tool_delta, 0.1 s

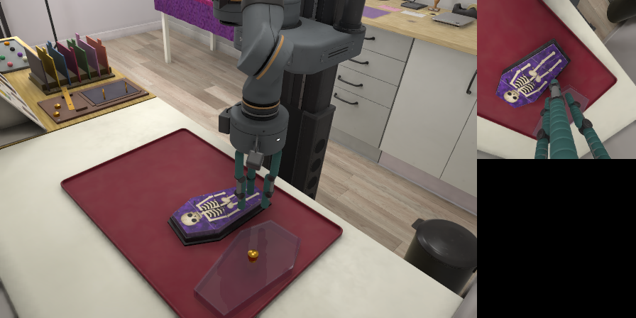R 48 506 554, 0 100 0, 80 0 60, 39. Camera 585, 2 60 80, 100 -4 0

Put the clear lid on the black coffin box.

R460467493500500499495
